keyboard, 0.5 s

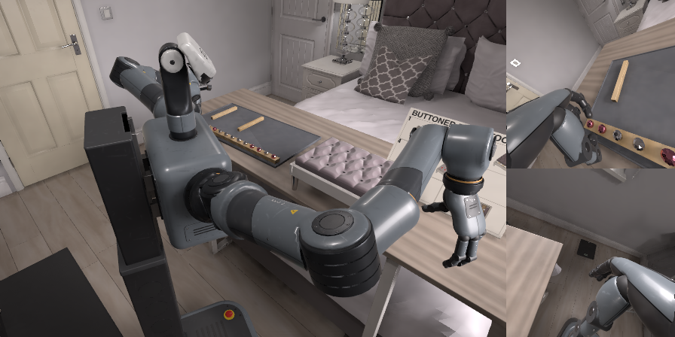R 405 524 512, -16 89 42, 34 45 -83, 96, tips 17 -13 122, 29 102 125, 6 107 124, -18 107 121. L -286 670 1496, -1 100 0, 12 0 -99, 15, tips 17 -24 108, 26 -68 109, 6 -44 75, -13 -40 67. Base. Camera 767, -1 56 83, 100 2 0

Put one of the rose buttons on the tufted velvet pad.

L> a51 f36 w43 e1 x1
